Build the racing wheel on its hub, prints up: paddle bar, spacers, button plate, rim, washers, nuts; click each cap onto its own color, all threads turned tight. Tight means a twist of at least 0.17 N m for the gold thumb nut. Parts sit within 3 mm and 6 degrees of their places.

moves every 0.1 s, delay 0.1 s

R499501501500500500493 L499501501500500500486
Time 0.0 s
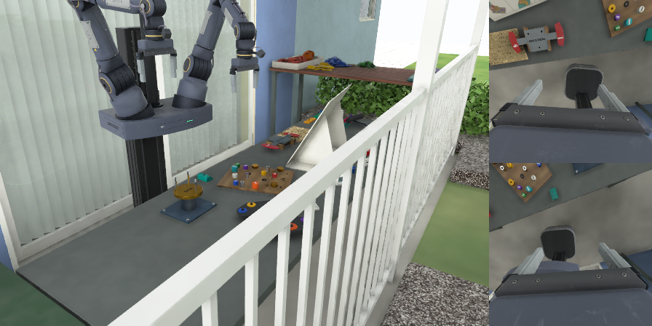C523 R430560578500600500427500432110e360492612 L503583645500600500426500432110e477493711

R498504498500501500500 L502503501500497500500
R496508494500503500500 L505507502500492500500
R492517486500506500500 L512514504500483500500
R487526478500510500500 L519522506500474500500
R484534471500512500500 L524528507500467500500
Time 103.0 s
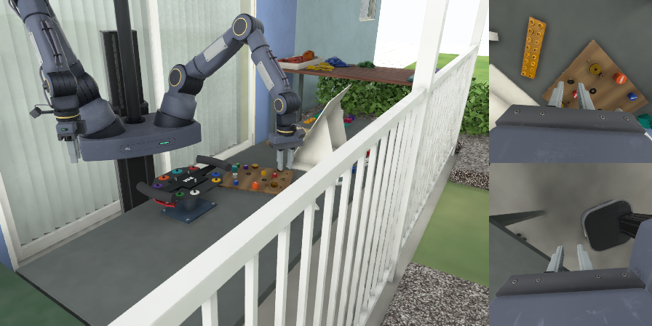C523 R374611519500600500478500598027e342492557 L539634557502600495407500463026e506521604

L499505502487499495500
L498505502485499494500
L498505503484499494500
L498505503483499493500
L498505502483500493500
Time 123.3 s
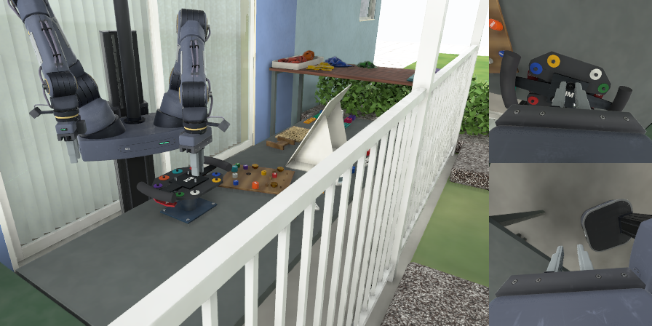C523 R373611519500600500478500598027e342492557 L470615504500600500464500407017e461516570

L494508503
L495509503
L496509502
L499508502
L500507501
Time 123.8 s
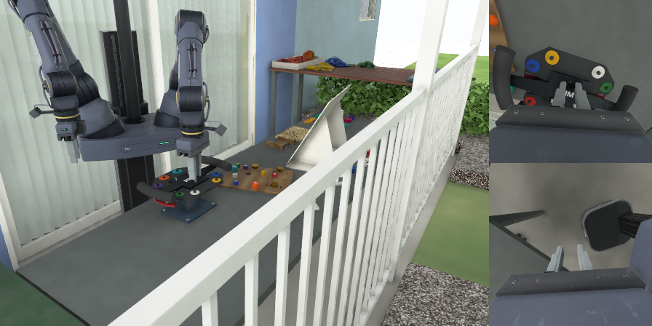C523 R373611519500600500478500598027e342492557 L468619504500600500463500407017e460517569

L500505501
hold
hold
hold
L501502502
L501504502
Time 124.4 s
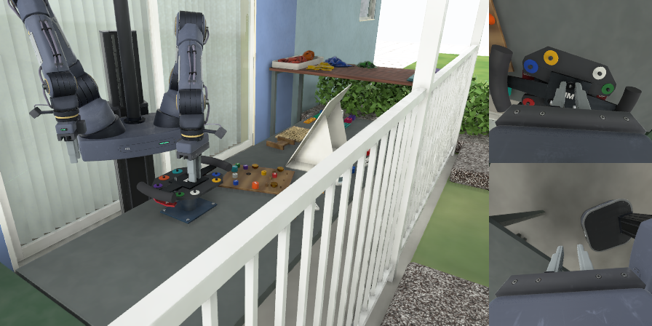C523 R373611519500600500478500598027e342492557 L468620505500600500464500407017e461518569

L501506501
L500505501
L500504501
hold
hold
L500501501500500499510
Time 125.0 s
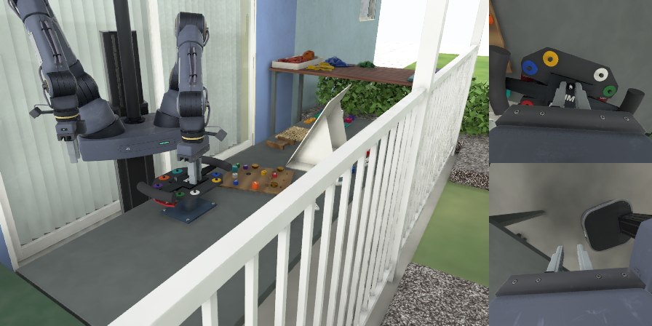C523 R373611519500600500478500598027e342492557 L468622505500600500464500407017e461518568

hold
L500501501500500500500
hold
hold
hold
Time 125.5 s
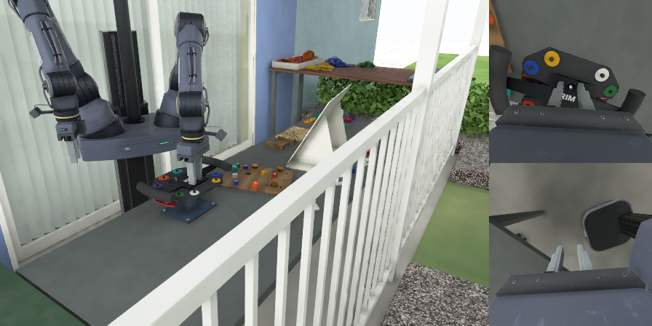C523 R373611519500600500478500598027e342492557 L468622505500600500464500407027e460518568

L500498501
L500492501
L502485505
L507479512
L515480524
L522488536
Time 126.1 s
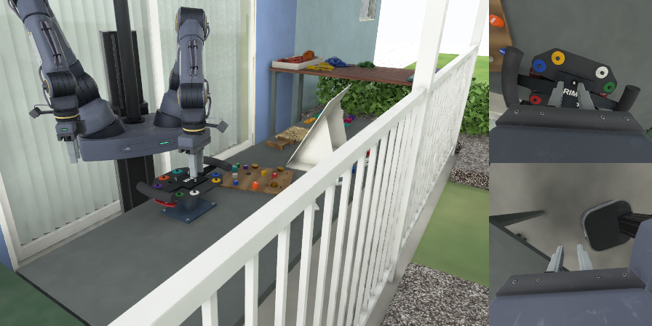C523 R373611519500600500478500598027e342492557 L472614511500600500464500407027e462513574

L527495545
L529499549
L530501550
L531502551
L530504550
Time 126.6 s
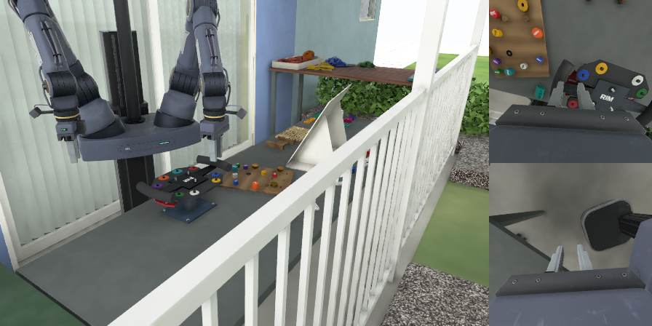C523 R373611519500600500478500598027e342492557 L485613533500600500464500407027e470503590

L528509547
L528517547
L526524544
L526527544
L525528543
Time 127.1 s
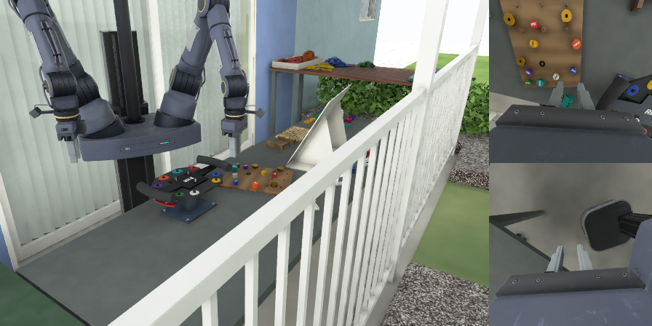C523 R373611519500600500478500598027e342492557 L498622556500600500464500407027e479502599

L524528540
L520527533
L513522523
L507517514
L503509506
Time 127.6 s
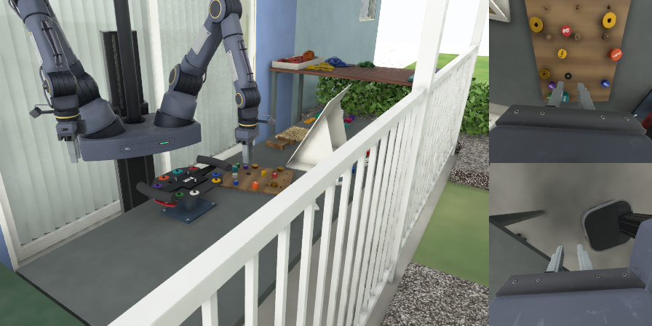C523 R374611519500600500478500598027e342492557 L507634571500600500464500407027e487506600

hold
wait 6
L499501500
hold
hold
hold
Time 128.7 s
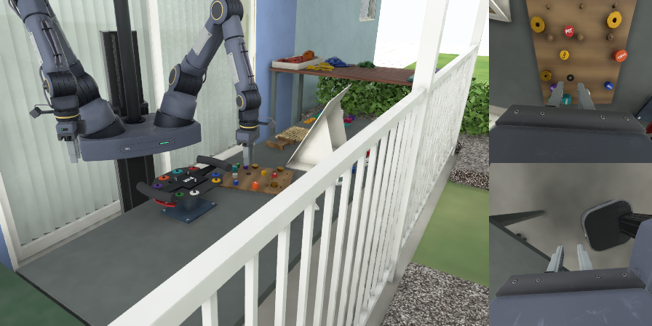C523 R374611519500600500478500598027e342492557 L507635571500600500464500407027e488507600

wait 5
L500508501
L500515501
L500524501
L500527500
L500522501
L499513501
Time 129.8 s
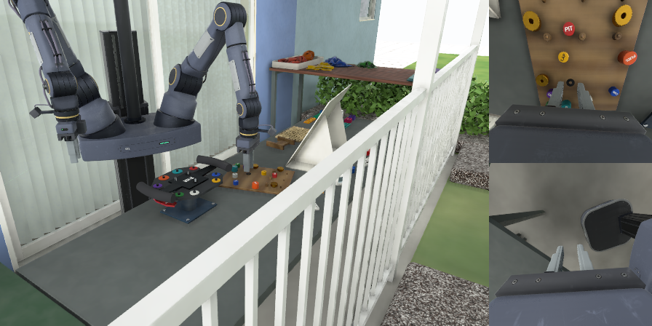C523 R374611519500600500478500598027e342492557 L508645571500600500464500407027e492514593

L499505501
hold
hold
L500501501500500500473
hold
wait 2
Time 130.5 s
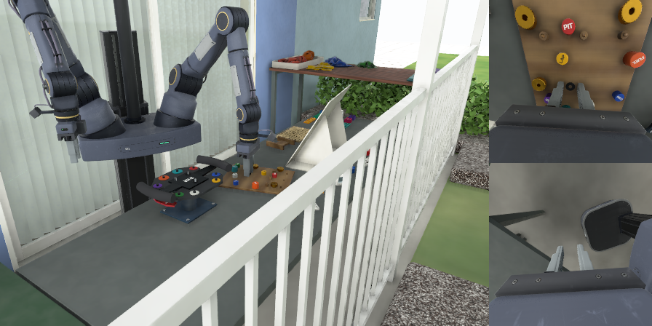C523 R373611519500600500478500598027e342492557 L508646571500600500464500407027e493514593

hold
hold
L500500501
L499495501
L499488500
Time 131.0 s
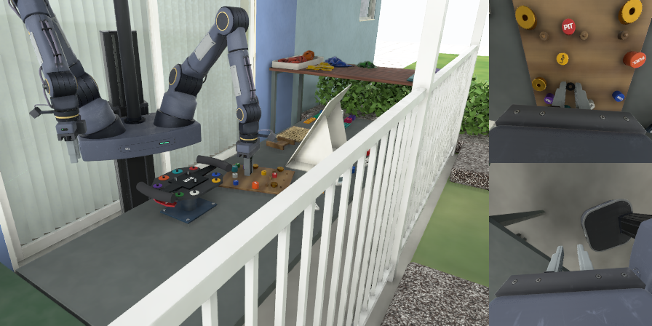C523 R374611519500600500478500598027e342492557 L508646571500600500464500407017e492514593

L498476498
L495466495
L488462487500501500500
L480464477
L474469469500501500500
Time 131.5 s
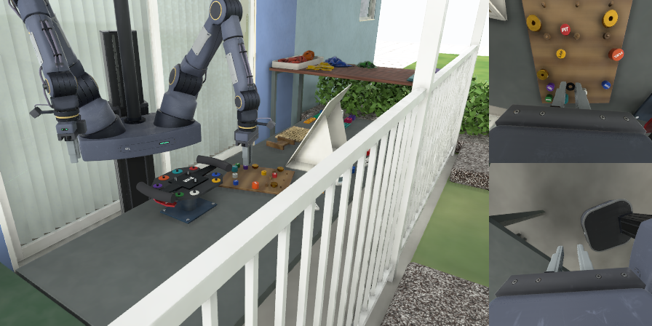C523 R374611519500600500478500598027e342492557 L504631568500600500463500407017e483504600

L470470464500501500500
L468473463
L468474462500501500500e483494497
L467479461e485498492
L466485460500502501500e484501485
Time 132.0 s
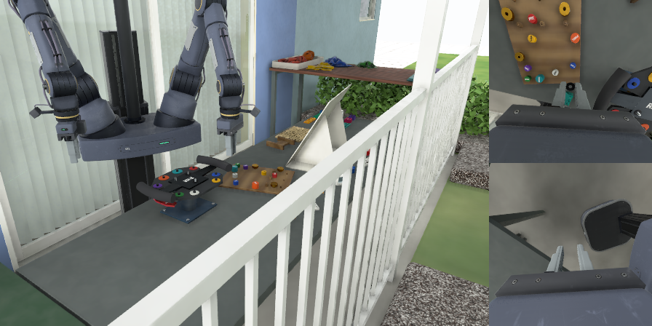C523 R373611519500600500478500598027e342492557 L489616548501600500461500408017e472500597

L464492458e482505477
L464497457e482508474
L464499457499501500500
L463499456499502500500
L463499456
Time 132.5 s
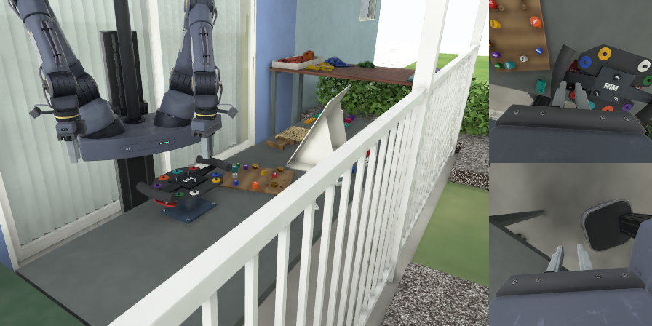C523 R373611519500600500478500598027e342492557 L469612524500600500459500409017e463504584

L464500457500501500500
L468503462500501500500
L474506470499501500500
L484507482
L493507492
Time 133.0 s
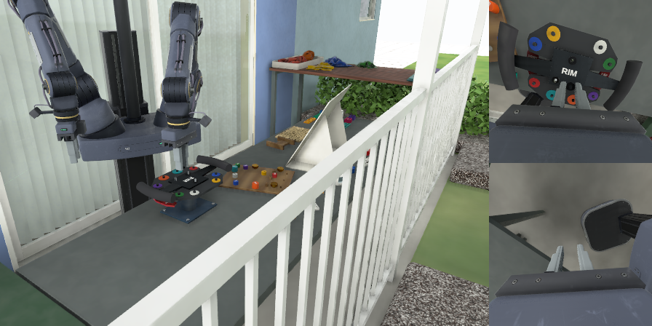C523 R373611519500600500478500598027e342492557 L455613507500600500457501410017e454513572

hold
L500502500
hold
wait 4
L501500502
hold
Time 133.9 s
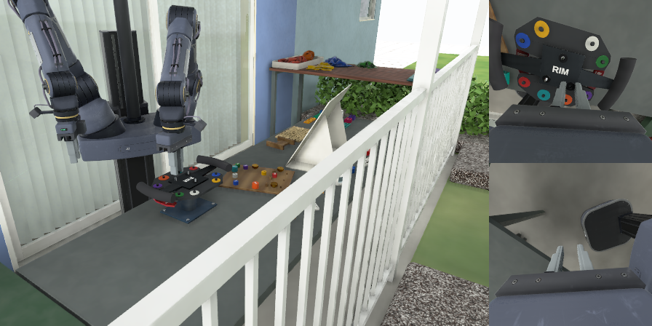C523 R373611519500600500478500598027e342492557 L455615505500600500457500410017e454514571

L501501502
hold
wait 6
L498502502
L496505503
L495508504
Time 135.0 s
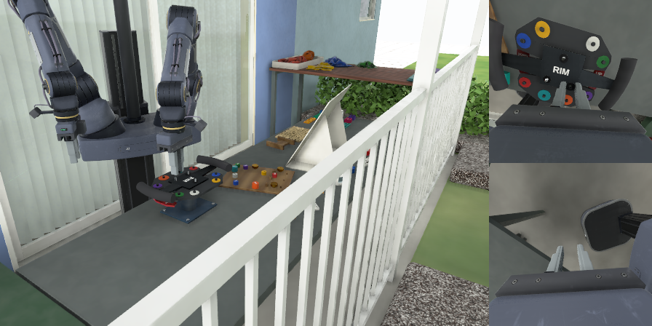C523 R373611519500600500478500598027e342492557 L454615506500600500457500409017e454514571

L495510504
L497509503
L499508502
L500506501
L500505501
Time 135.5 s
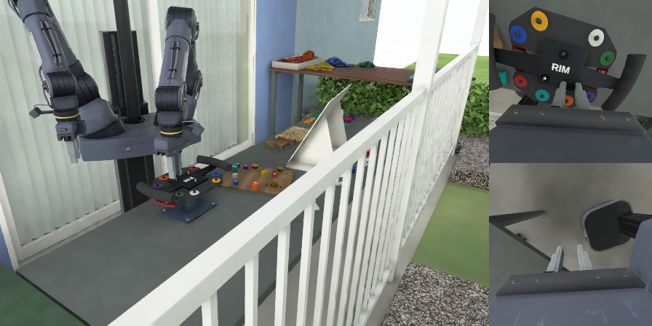C523 R373611519500600500478500598027e342492557 L453620507500600500457500410017e453515570

hold
hold
hold
L501502501
L501504501
L500506501
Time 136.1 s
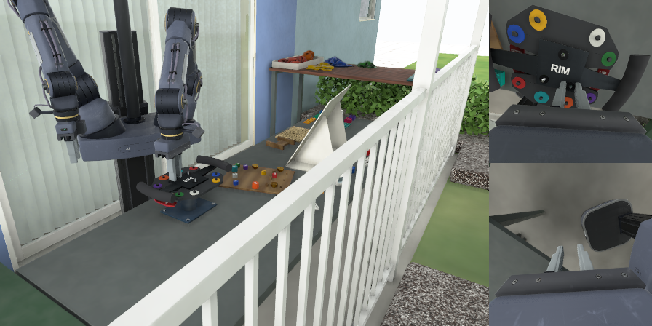C523 R373611519500600500478500598027e342492557 L453621506500600500457500410017e453515569

L500505501
L500503501
hold
hold
L500501501500500500510
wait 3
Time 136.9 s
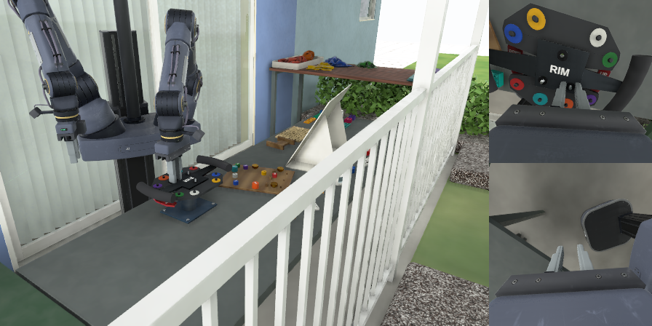C523 R373611519500600500478500598027e342492557 L453622506500600500457500410021e453516568

hold
hold
L500498501
L500492501
L504485504500499500500
L510479509500496500500
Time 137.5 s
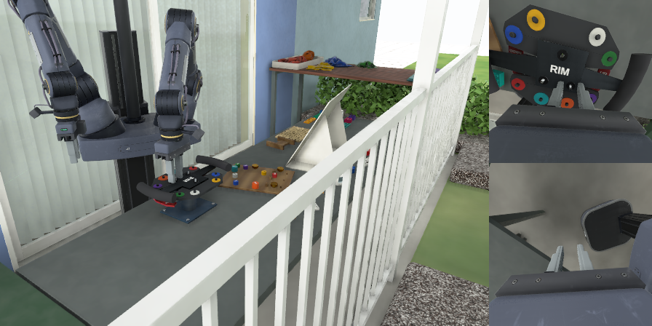C523 R373611519500600500478500598027e342492557 L453619507500600500458500409027e453514570

L519481516500491500505
L528488525500486500500
L536496530500483500500
L540499533500481500500
L540501533500480500500
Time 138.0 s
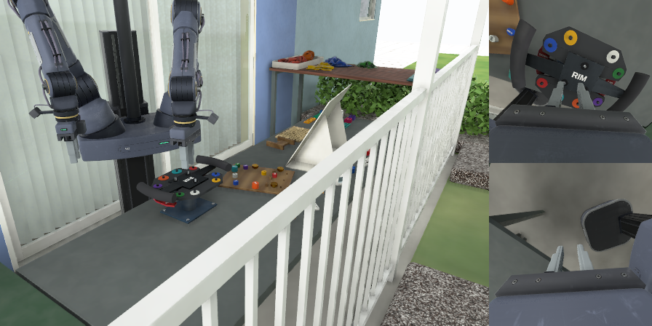C523 R373611519500600500478500598027e342492557 L465613517500600500478500403032e459506580

L540501533500480500500
L540501534500481500500
L540500534500481500500
L540500534501480500500
L539501533501480500500
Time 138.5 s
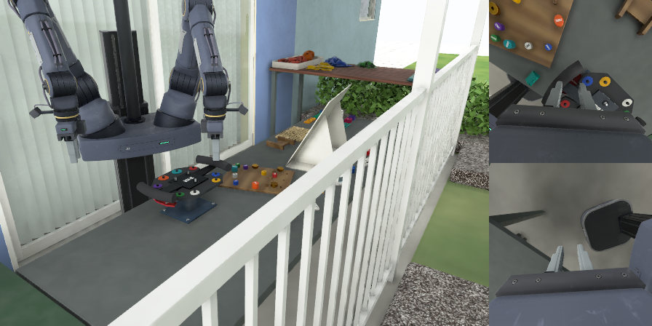C523 R373611519500600500478500598027e342492557 L487613535500600500515500401032e466502589

L540502534500480500500
L540502534500481500500
L540503534500481499500
L540503533500481499500
L539503533500480500500
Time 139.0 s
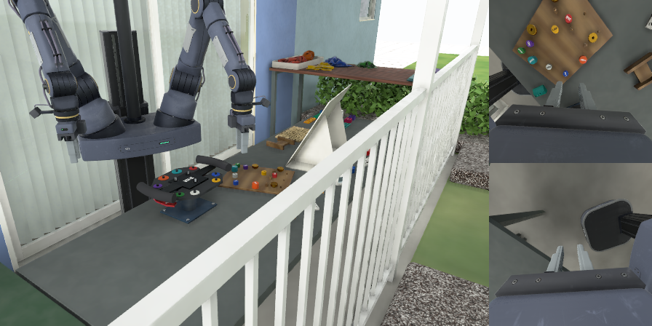C523 R373611519500600500478500598027e342492557 L508614552500600500548500412032e474501596

L540503534500480500500
L539503533500481500500
L540503533500481500500
L538504532500481500500
L537506531500482499500
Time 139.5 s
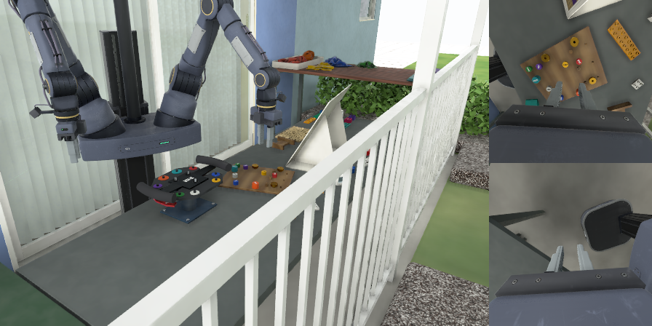C523 R374611519500600500478500598027e342492557 L526615568499600500573500432032e482502600

L531514527500485499500
L521526518500489500500
L512536511501494500500
L505540504
L500535502
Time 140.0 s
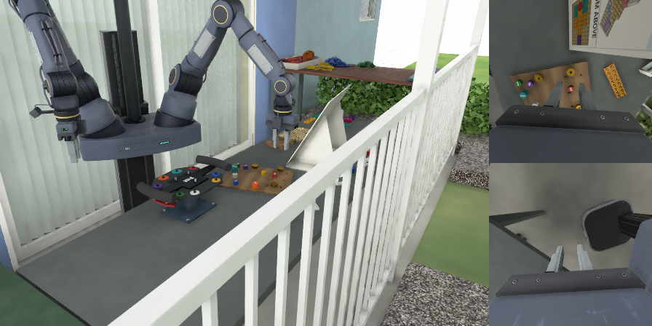C523 R374611519500600500478500598027e342492557 L538629578500600501585501448032e492511596

L498523500499500500500
L499511501
hold
hold
hold
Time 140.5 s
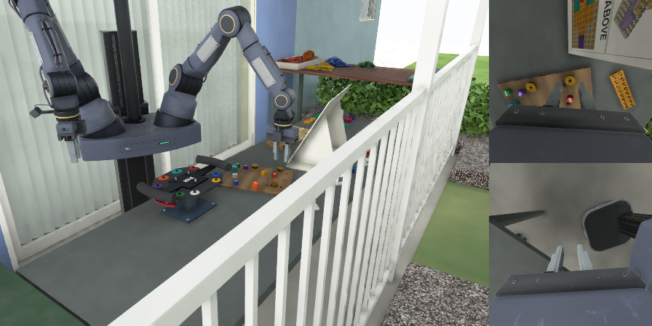C523 R374611519500600500478500598027e342492557 L538635578500600500585500448032e494514595

hold
hold
hold
L499501500
hold
L498501500
L499500500
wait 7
L499507501
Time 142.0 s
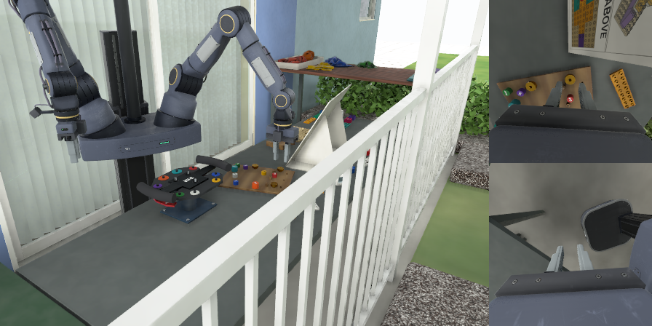C523 R374611519500600500478500598027e342492557 L538635578500600500585500448032e494514595

L498513501
L499520501
L499523501
L499519501
L499511501
